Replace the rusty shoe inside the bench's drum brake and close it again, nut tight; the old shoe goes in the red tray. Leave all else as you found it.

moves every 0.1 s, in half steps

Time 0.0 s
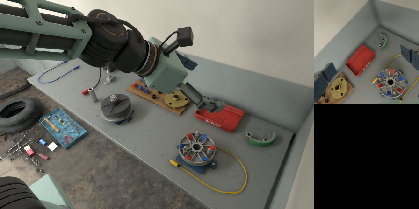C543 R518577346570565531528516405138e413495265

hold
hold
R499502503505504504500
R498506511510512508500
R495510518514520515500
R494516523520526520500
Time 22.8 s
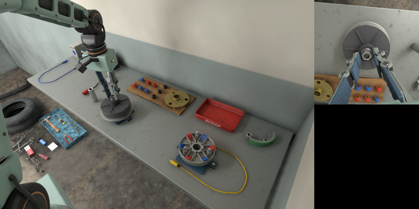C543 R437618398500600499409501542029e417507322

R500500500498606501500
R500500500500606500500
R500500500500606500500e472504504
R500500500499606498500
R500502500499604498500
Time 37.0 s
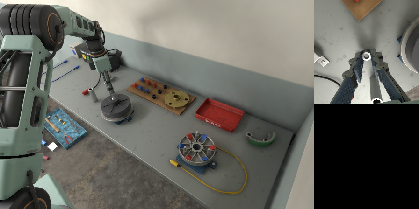C543 R424639430500600499544499410018e426533350

R498524501
hold
R500504500
hold
hold
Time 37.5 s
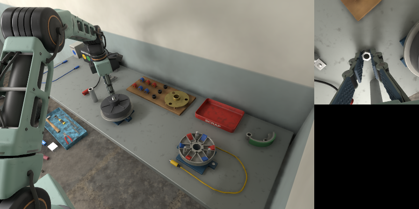C543 R424642430500600499544499410018e426534351

R500498500498500501511
hold
R500500500500500500500
hold
R499496498
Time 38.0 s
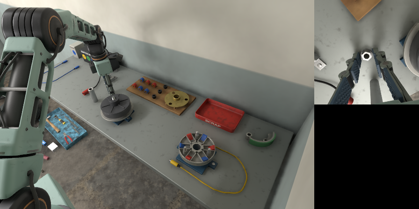C543 R424642430500600499544499410029e426534351

R500474500503496498500
R500448500507492496534
R500422500512484492500
R501412497515476490500
R502410492516474487500
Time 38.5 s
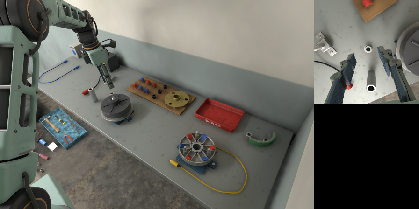C543 R424624430506599509556504417060e425524343

R507420481516474485500
R516446461516474485500
R524472437515474483500
R532488417514472481500
R532496410514474481500
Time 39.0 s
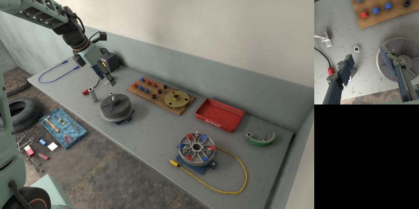C543 R430613415516595527576505436063e423506321

R535502406514476481500
R531504411511478481500
R524508430506482484500
R517512453505488490500
R508512476501494494500
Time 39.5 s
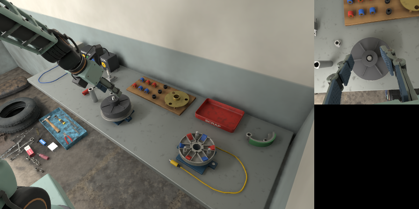C543 R436615397523589540586500450063e421498300

hold
R502502499
hold
hold
hold
R498514501
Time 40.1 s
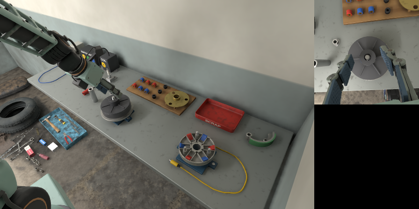C543 R436615396523589539587499450063e421497299

R498526501
R498530501
R498528501
R498526501
R500522500
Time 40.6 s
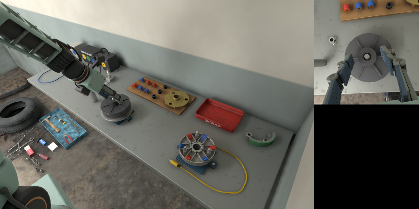C543 R436623397524589539587499450063e421499305

R502514499
hold
hold
R497498499500500500460
R498500501500500500460
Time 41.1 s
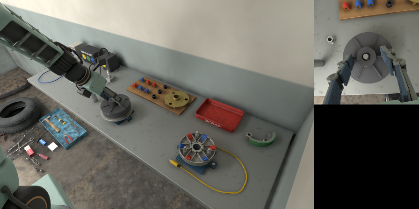C543 R436624397524589539587499450062e421499306

R500500500500500500460
R500500500500500500460
R500500500500500500460
hold
hold
hold
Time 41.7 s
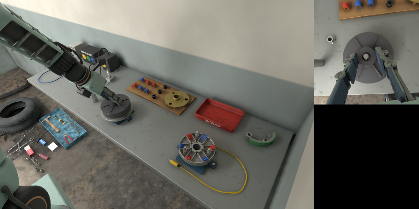C543 R436624397524589539587499450041e421499306

R500476500
R500452500
R500428500
R502412496
R525416486503508501500
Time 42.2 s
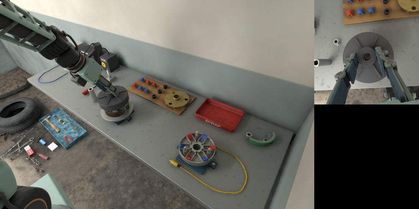C543 R437610396523590538586499449041e421497298

R550428475503518501500
R577458460500526500500
R593480452500532500500
R603494445499534498500
R601496447501534497500
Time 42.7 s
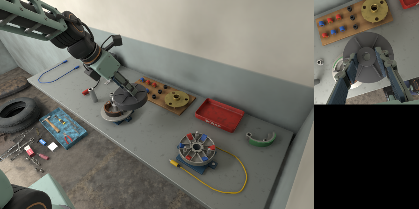C543 R460604384532590530569499428041e422495288

R600496448501536497500
R594498451502534499500
R578522459502528499500
R556552469502520496500
R524582485
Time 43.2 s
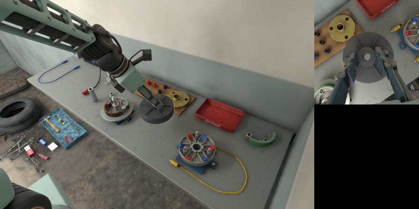C543 R481612374541589522549499413041e425496291

R502592496500502500500e511518572
R496584500e505520571
R494562502
R494544499
R494528499
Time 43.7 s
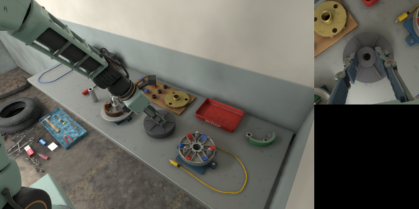C543 R481632374540589522549499413041e427500307

R497512499
hold
hold
R499504498500500500515
hold
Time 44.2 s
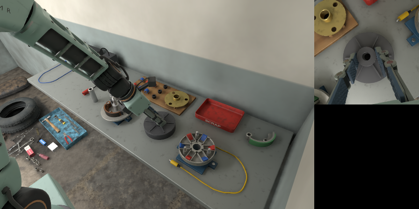C543 R481633373541589522549499413043e427501309

hold
hold
hold
hold
R499488498
R499464498500502500500
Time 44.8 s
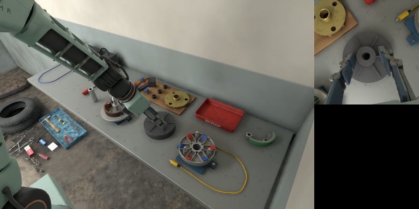C543 R481632373541589522549499413056e427501308

R500448500505508504467
R500450500512518511500
R498454501516526518500
R495460503517528520500
R489464505517528520500
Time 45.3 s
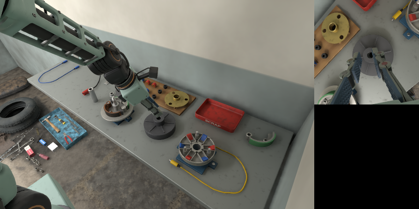C543 R480619374535590525533513406023e427497296

R484470505517528520500
R479478509515528519500
R473486510515528519500
R465490513513528520500
R459496514514528522500
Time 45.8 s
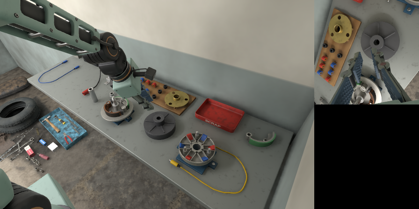C543 R473614376526592530503531405023e426496290

R458500515514528522500
R457500514511528521500
R456498517511528521500
R456500517511528524500
R458500515511528524500
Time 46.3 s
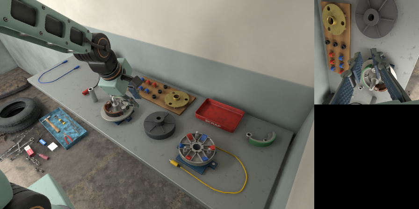C543 R462614380516592535470538413023e425495289

R456500517510528522500
R456500517508528523500
R456500517508528523500
R456500517507528526500
R455500515507528526500
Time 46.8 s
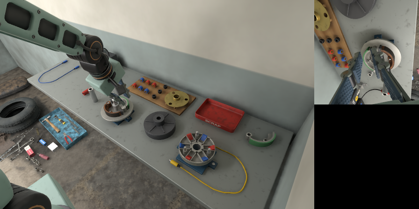C543 R449614385506592540440535428023e424495290

R458500515506528525500
R455498515506528525500
R455500515505528526500
R456500517503526527500
R456500517503526527500
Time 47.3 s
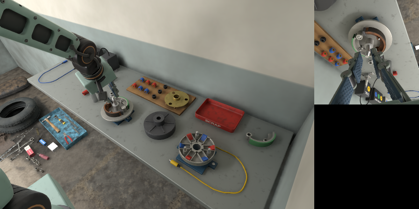C543 R438614389496590544417521449023e424496291

R458500515502528525500
R460502512502528525500
R465508513500526526500
R473520510500520522500
R481534507
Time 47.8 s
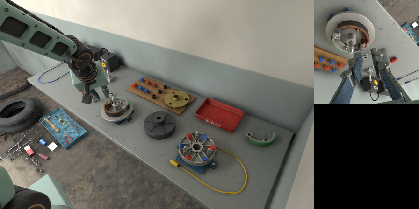C543 R428616393487588546404501471023e424496294

R488534503
R494518502501500502500
hold
R500500500
hold
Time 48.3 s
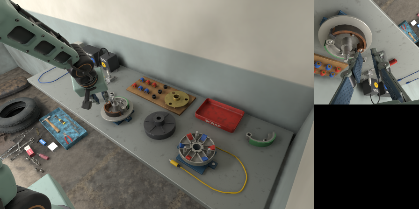C543 R426620393486587547404499472023e425497298

hold
R498516501
R498532501
R499536503
R498530501
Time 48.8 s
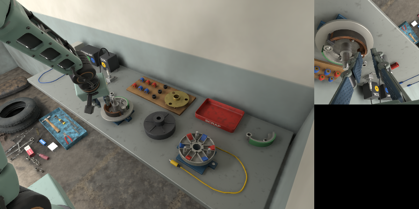C543 R426626394486587547404499472023e428498302

R500526500
R500524500
R500514500
hold
hold
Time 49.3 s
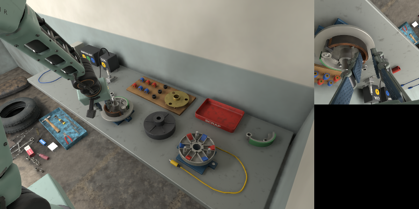C543 R425630393485587547404499472023e431500305

R500500500500500500477
hold
hold
hold
hold
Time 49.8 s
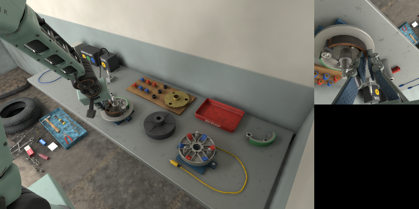C543 R425630393485587547404499472006e431500305

hold
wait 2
R500482500
R500462500
R500448500
R502444499
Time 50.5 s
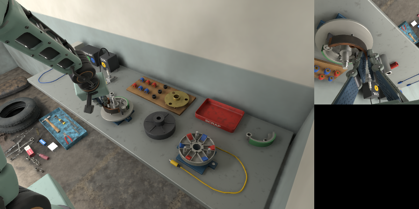C543 R425624394485587547404499472006e427498300

R518434498500502500500
R540430496500504500500
R569452493498506501500
R594480491498508501500
R606496491500508500500
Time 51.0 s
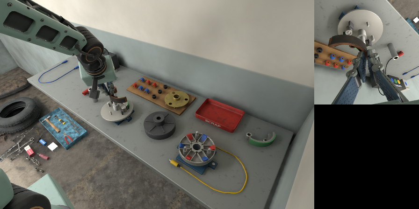C543 R439610392487587547403498476006e425496292

R609500492501510497500
R606500491499510498500
R604500492499510498500
R606500491499510498500
R605500489502510499500
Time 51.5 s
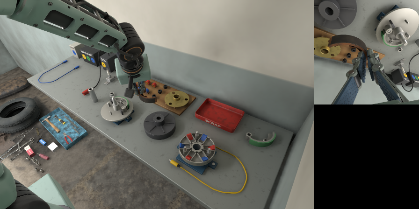C543 R468610390492588547401499485006e432498297

R606500491502510499500
R606500491501510497500
R606500491499510498500e534516530
R604498492500510500500
R604498492502510499500
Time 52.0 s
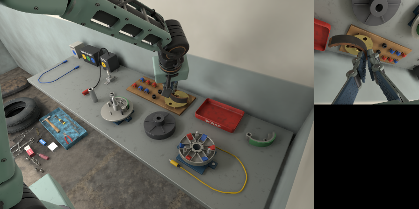C543 R497610387496588548400499493006e443502304

R605500489501510497500
R605500489501510497500
R604500492502510499500
R602506491502510499500
R596520490501510497500
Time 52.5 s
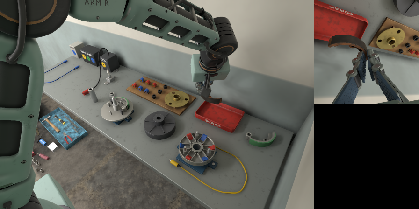C543 R525611384500587549400499502006e457509310

R568552494
R537578498
R513576501
R500556500e516520514
R497530499
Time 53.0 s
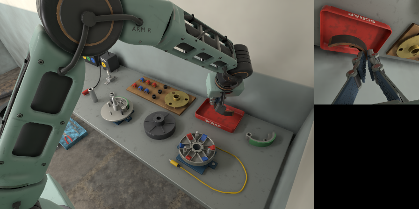C543 R535627384502587549400500505006e467518315

hold
hold
hold
hold
R498516501
R498532501
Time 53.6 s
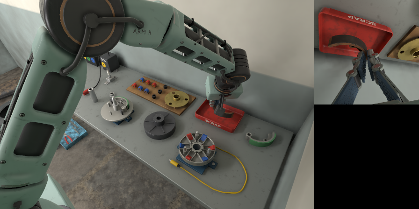C543 R535630384503587549400500505006e468519315

R500536500
R502530499
R500524500
R500520500
hold
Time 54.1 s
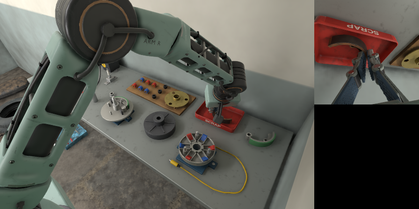C543 R535637384503587549400500505006e471522316

R500504500
hold
hold
R500500500500500500514
hold
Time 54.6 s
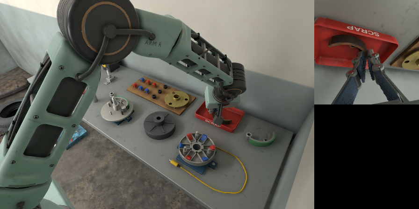C543 R535638384503587549400500505010e471522316

hold
hold
R500496500
R500476500
R500454500498496497508
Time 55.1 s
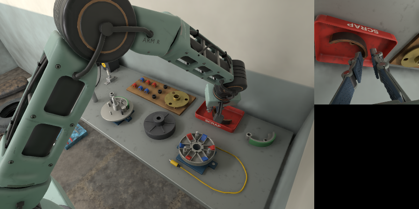C543 R535635384503587549400501504020e470521316

R499442498494488487500
R500442500489482479500
R499444498485478476500
R502446496485476476500
R508452490486476478500
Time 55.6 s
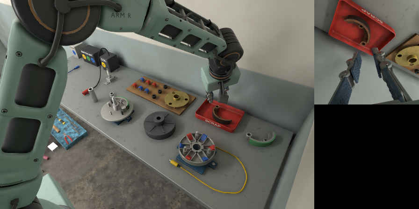C543 R536619383512591540403520484028e461514315

R512462485486476478500
R519474478483476478500
R527482468481476479500e486494504
R533490462483474480500e495498503
R537498457483474480500
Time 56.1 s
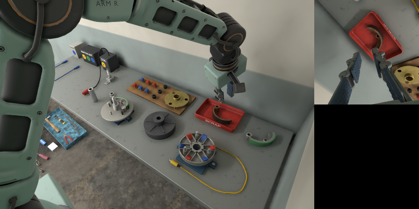C543 R542613375521593530415533458028e456512315

R537500454481476481500
R537500454481476481500
R537500454479476482500
R538502452479476482500
R537502454477476484500
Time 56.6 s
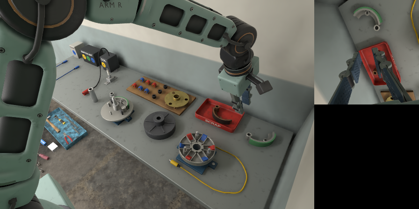C543 R553614362531593519434535434028e458512314

R537500454477476484500
R537500454476476485500
R538500452477476486500
R535504458477476486500
R531510463475476487500
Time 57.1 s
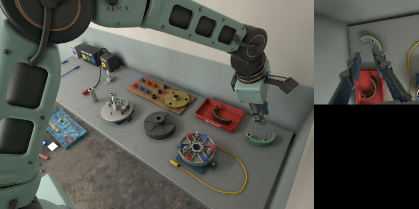C543 R562614350540591507456526414028e460513313

R523520473474476489500
R519530478474476489500
R512542485475476490500
R506548491475478490500e497524540
R502550496476480492500e496526545
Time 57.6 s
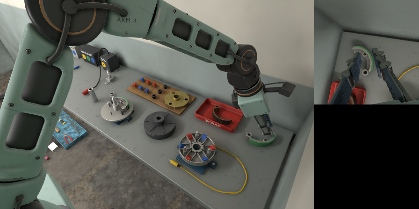C543 R566624346548588495479506402028e461517320

R501540502480484494500
R502524499488490496500
R499510498
R499502498
hold
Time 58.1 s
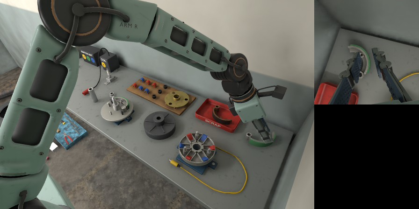C543 R566629346551586492485499401028e461521325

hold
R500516504
R499530506
R500534504
R499528503
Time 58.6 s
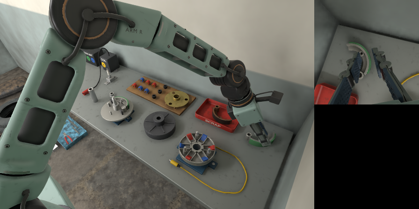C543 R566635347551586491485499401028e462523327

R500524500
R500522500
R500514500
hold
hold
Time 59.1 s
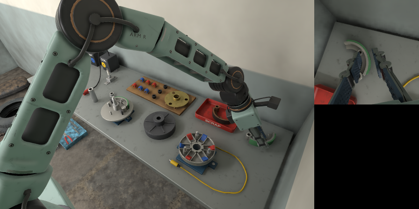C543 R566638347551586492485499401028e464525329

R500500500500500500472
hold
hold
hold
hold
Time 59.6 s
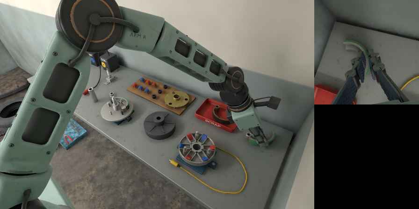C543 R566639347551586492485499401010e464525329

hold
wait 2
R500478500
R500454500
R499424498
R497408499
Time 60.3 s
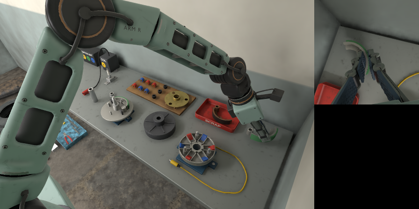C543 R566629347551586492485499401009e461521325

R488402503e467462474
R474410507498502501500
R443438518499510503500
R416470528501516502500
R400494533501518502500
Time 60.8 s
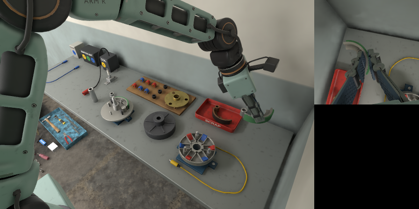C543 R555610350549586489479500402009e449512321

R397500533499518503500
R399502532499518503500e442492514
R397502533500518504500e444494512
R399502532500518504500
R399502532499518503500
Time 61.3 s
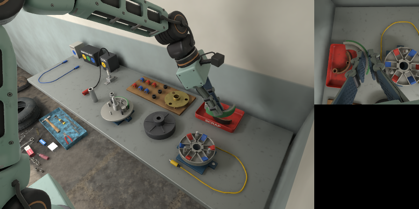C543 R527610359545587482463500407009e433509323

R397502533499518503500
R397502533499518503500
R401502531499518503500
R399502532499518503500e457504511
R399500535498518501500
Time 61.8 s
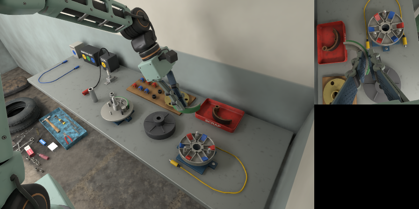C543 R499610368541588475448499415009e421508325

R400500533498516501500
R399502532498518501500
R399500532500518500500
R399500535500518500500
R399500535498518501500e463518519
